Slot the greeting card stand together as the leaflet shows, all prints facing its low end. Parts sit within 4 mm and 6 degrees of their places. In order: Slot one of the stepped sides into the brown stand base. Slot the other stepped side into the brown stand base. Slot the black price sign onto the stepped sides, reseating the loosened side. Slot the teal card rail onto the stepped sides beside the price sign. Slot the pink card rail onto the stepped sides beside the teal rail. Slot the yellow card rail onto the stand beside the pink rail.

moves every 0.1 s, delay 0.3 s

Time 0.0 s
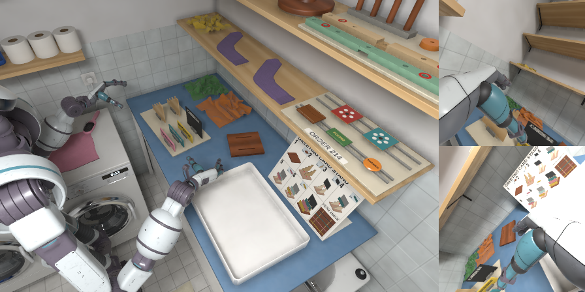C547 R484742453482527595595529510119t521486652i530630654m506630655e407774316 L367721552591537517502537407119t521513652i530370654m506370654e246778458

hold
L497501504499501500500
L492502509498503501500
L483506520497507503500
L474508531496509504500
L469510539
L471511542501498499500
L475514539503493497500
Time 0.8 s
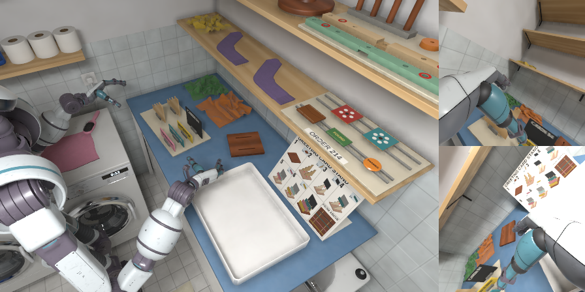C547 R485742453482527595595529510119t521486652i530630654m506630655e407774316 L361723559591541508493533406119t521514652i530370654m506370654e230766468

L478515534504492497500
L482514526503494498500
L486510518
L491505510
L496501504500499500500
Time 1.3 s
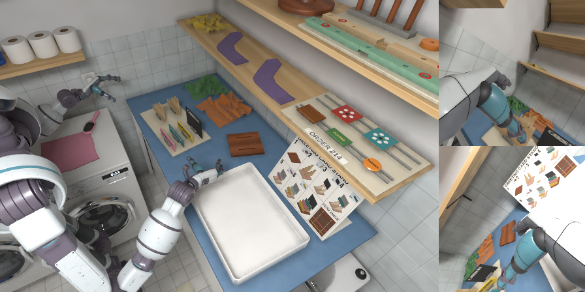C547 R485742453482527595595529510119t521486652i530630654m506630655e407774316 L347729578591538516501537407119t521514652i530370654m506370654e223761469

L500500500
hold
L501500500
hold
hold
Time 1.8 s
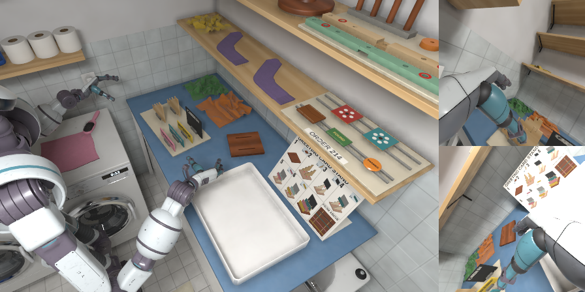C547 R485742453482527595595529510119t521486652i530630654m506630655e407774317 L345730580591537517502537407119t521514652i530370654m506370654e222760469

hold
hold
B500500501
B499498507
B499496518
L500500500 B498493531
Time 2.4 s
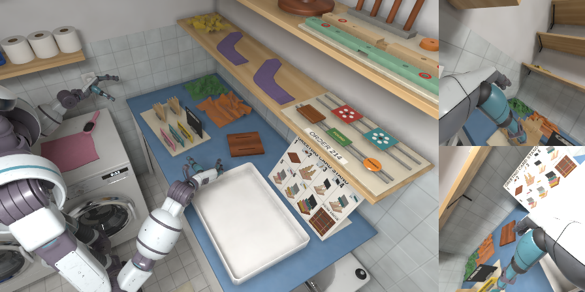C547 R484742453482527595595529510119t521486652i530630654m506630655e407774317 L345730581591538517502537407119t521514652i530370654m506370654e223760469

B497491542
B496488553
B496486562
B495484570
B495483575
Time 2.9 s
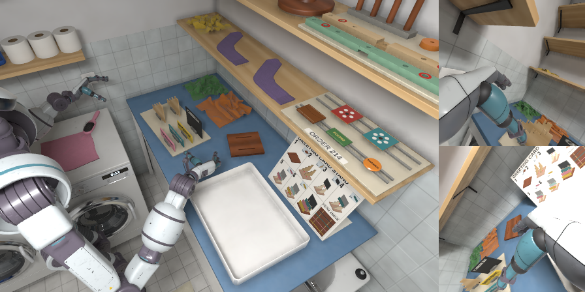C547 R478742468471527592593529521119t521486652i530630654m506630655e418774323 L324731578588538528513537408119t521514652i530370654m506370654e216760452

B495482579
B495482581
B495482581
B495483578
B495483574
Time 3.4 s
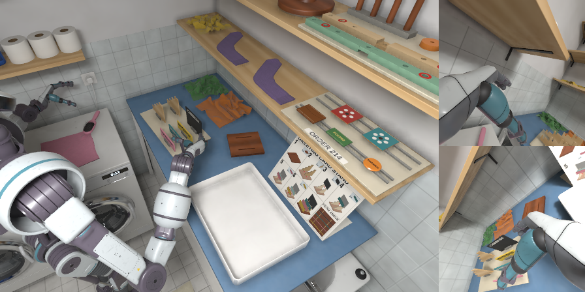C547 R457742497447527580584529546119t521486652i530630654m506630655e438774342 L279730562578537550537537415119t521514652i530370654m506370654e209760412

B496485568
B496487560
B497489550
B497491539
B498494527
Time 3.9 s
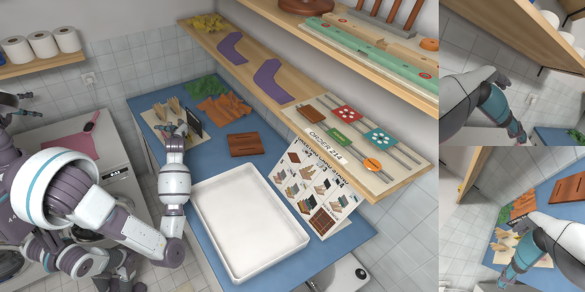C547 R430742519428527564569529566119t521486652i530630654m506630655e452774364 L242730536562537569558537427119t521514652i530370654m506370654e212760373

B499497515
hold
hold
hold
hold
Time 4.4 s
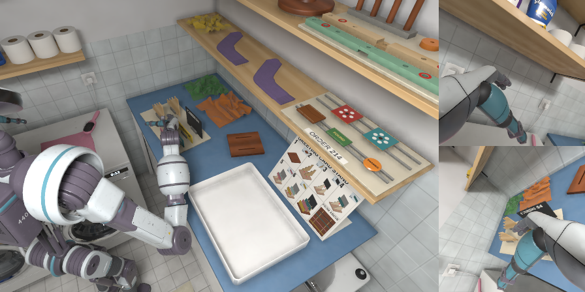C547 R420742525423527557563529572119t521486652i530630654m506630655e455774372 L231730525556537574564537433119t521514652i530370654m506370654e216760360

hold
R498500508498501496500t500501501i500499501m500498500
R494500517496501492500t500505501i500495501m500495500
R490500526494502487500t500508501i500492501m500492500
R488501530492502484500t500511501i500491500m500490500
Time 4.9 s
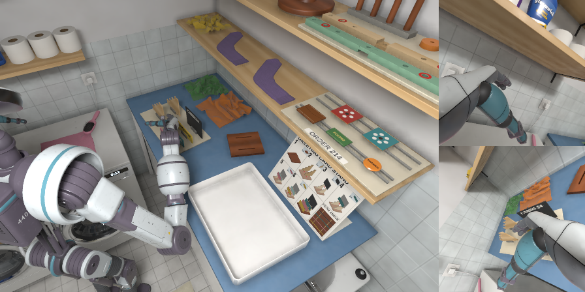C547 R420742526424529558564529571119t521486652i530629654m506630654e455774373 L231730525556537574564537433119t521514652i530370654m506370654e216760360

R488499531491503482500t500511501i500495499m500489500
R489499529491503482500i500497498m500489500
R490498528491503482500i500496499m500489500
R490498527491503482500t500502498i500493499m500489500
R490496527491502482500t500505499i500491500m500489500e499479551
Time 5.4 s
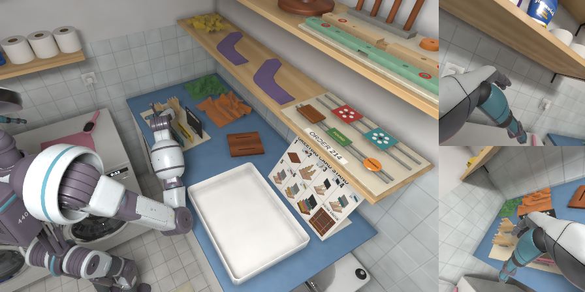C547 R414743540437555555574519565093t522502655i530616655m506615654e454770397 L231731526556538574564537433119t521514652i530370654m506370654e216760360

R490497527491502482500t500508500i500490500m500489500e498477549
R491496527491502482500t500510500i500490500m500489500
R490497526491502482500t500511500i500489500m500490500
R490497526491502482500t500510500i500489500m500495500
R491496527491502482500t500510500i500495500m500497500
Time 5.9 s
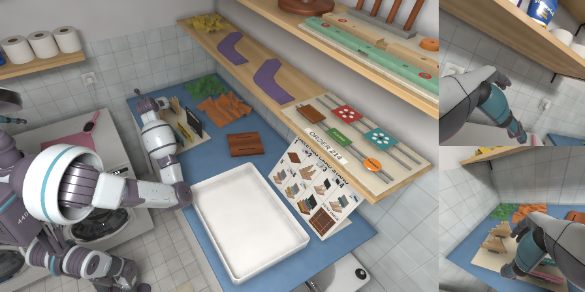C547 R410743554461580546580504560070t521510653i530602655m506597655e452760423 L231730526556538574564537433119t521514652i530370654m506370654e216760360

R491496527490502482500t500509500i500495500
R491496527490502482500t500506499i500494499m500496499
R490496527490501483500t500499500i500499500m500499500e484470541
R489496528491501483500t500501500i501500500e482469539
R490496529491502483500t500509499i500495500m500498500e478468538
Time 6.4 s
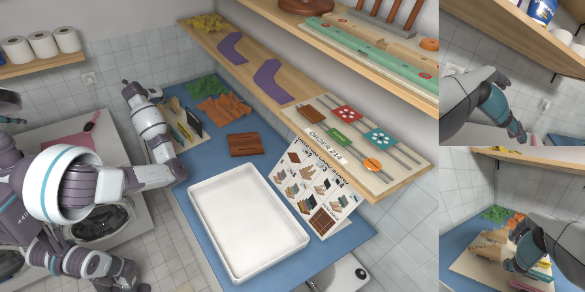C547 R407742567491594532581488558046t521524653i530591655m506590654e444747446 L231730525556538574564537433119t521514652i530370654m506370654e216760360

R489497530490502483500t501520496i500487497m500494498
R489498531490501483500t500499500i500501500m500501500
R489500532490501483500
R489506531491502483500
R490514527492502485500t500496501
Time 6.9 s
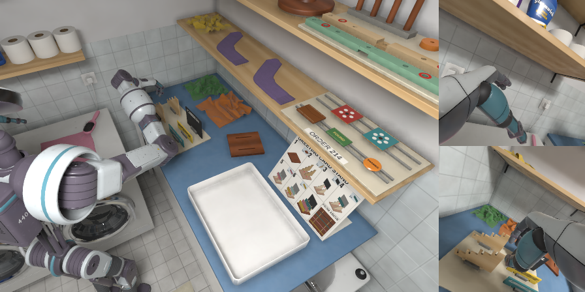C547 R403740580518597517577475559027t522536651i530582653m506586653e435734462 L231730525556538574564537433119t521514652i530370654m506370654e216760360

R493519516495500490500
R498517506498500495500
R501511500
R501505499
hold
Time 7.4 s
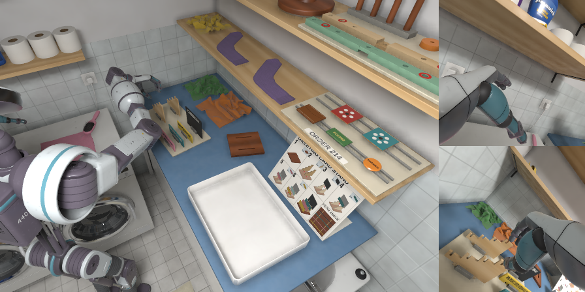C547 R399746592542591502571465561044t521525653i530590654m506590654e416721475 L231731526556538574564537433119t521514652i530370654m506370654e216760360

R499502500500499500500
hold
hold
R500507499
R500518499
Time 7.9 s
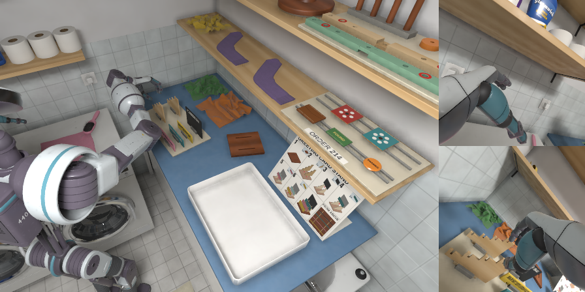C547 R399748592542591503571465562044t521525653i530590654m506590654e416722474 L231731525556538574564537433119t521514652i530370654m506370654e216760360

R499534498e498511495
R499545499
R500548499
R500545500
R499532500
